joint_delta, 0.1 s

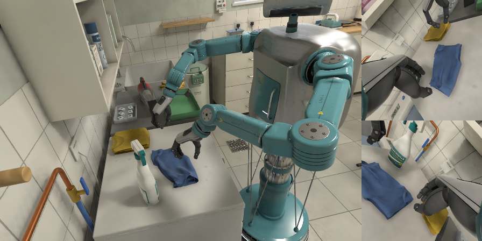R joints 89 26 -96 87 60 -53 45, 575 -64 1003, 0 0 -100, 90 44 0, 16, tips 15 32 124, 21 62 125, 4 64 125. L joints 78 50 -84 111 53 -58 43, 505 170 1000, 0 0 -100, -91 42 0, 42, tips 15 -19 125, 21 -75 126, 4 -76 125. Torso joints 374. Base. Camera 578 795 1555, -8 -84 -53, -98 16 -10

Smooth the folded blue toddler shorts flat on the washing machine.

R483458484464441482606501t500499500i500501500m500500501 L467478497494420472603499t500500500i500500500m500500500
